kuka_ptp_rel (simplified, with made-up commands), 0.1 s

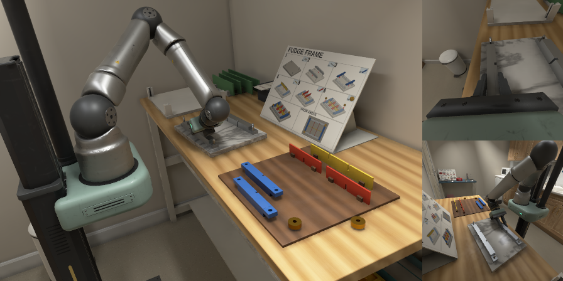R joints -50 57 -54 134 97 97 10, 379 194 41, -7 82 -57, 100 8 0, 24. Torso joints 543. Camera 32 -884 513, 31 85 -42, 91 -39 -12

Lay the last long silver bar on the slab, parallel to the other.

GRIP(35.9)
